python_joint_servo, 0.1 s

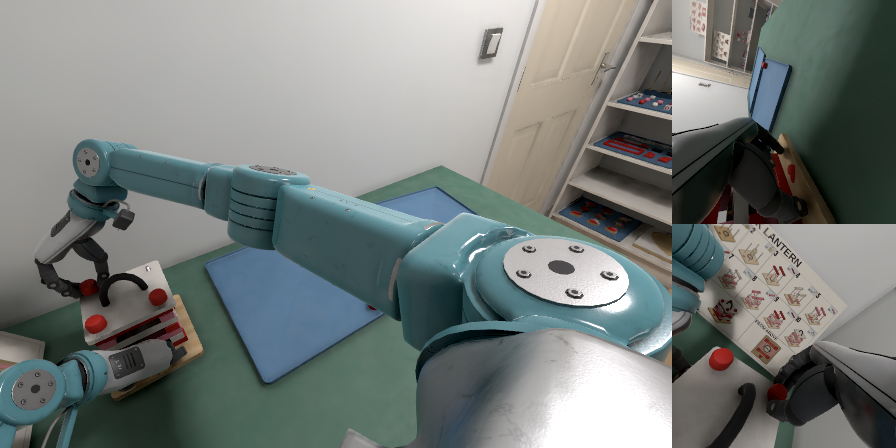R joints 86 19 -64 35 93 -68 -51, 676 -179 145, -1 0 -100, 52 85 0, 21, tips 15 29 124, 24 65 125, 7 65 125. L joints 71 -6 -84 50 92 -38 -82, 540 -167 23, 46 -22 -86, 40 92 -2, 46, tips 10 -5 123, 13 -89 125, 6 -43 73. Torso joints 290. Base. Head -59 37. Camera 118 -74 559, 41 -68 -60, -86 -52 0
right.servo_j([1.495, 0.330, -1.115, 0.610, 1.630, -1.183, -0.882])
right.gripper.move(0.021)
right.move_thumb(0.015, 0.029, 0.124)
right.move_index(0.024, 0.065, 0.125)
right.move_middle(0.007, 0.065, 0.125)
left.servo_j([1.247, -0.104, -1.472, 0.880, 1.599, -0.657, -1.428])
left.gripper.move(0.046)
left.move_thumb(0.010, -0.005, 0.123)
left.move_index(0.013, -0.089, 0.125)
left.move_middle(0.006, -0.043, 0.073)
torso.move(0.290)
base.move(0.000, 0.000, 0.000)
head.move(-1.028, 0.649)

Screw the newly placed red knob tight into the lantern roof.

right.servo_j([1.485, 0.426, -1.213, 0.836, 1.562, -1.060, -0.550])
right.gripper.move(0.004)
right.move_thumb(0.016, 0.042, 0.120)
right.move_index(0.023, 0.059, 0.123)
right.move_middle(0.007, 0.060, 0.123)
left.servo_j([1.238, -0.113, -1.474, 0.854, 1.606, -0.667, -1.445])
left.gripper.move(0.045)
left.move_thumb(0.016, -0.005, 0.124)
left.move_index(0.015, -0.087, 0.126)
left.move_middle(0.006, -0.043, 0.072)
torso.move(0.289)
head.move(-1.025, 0.649)
